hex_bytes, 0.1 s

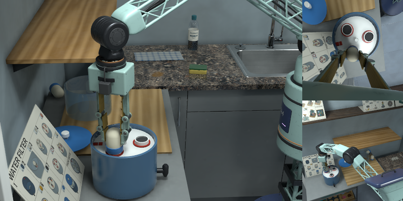R -115 735 1233, 1 100 0, 95 0 -32, 51. Camera 946, 0 45 90, 100 0 0

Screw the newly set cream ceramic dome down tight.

8008008007FD7FE9A4C70
